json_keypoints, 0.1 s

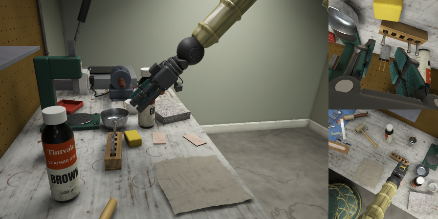R 758 -161 162, 65 28 -70, -40 92 0, 42. Camera 497 531 432, 22 -90 -38, -97 -26 3
{"arm": {"points": [680.2, -194.4, 246.5, 770.9, -189.1, 162.1, 745.9, -132.1, 161.9]}}

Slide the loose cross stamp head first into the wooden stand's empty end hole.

{"done": true}
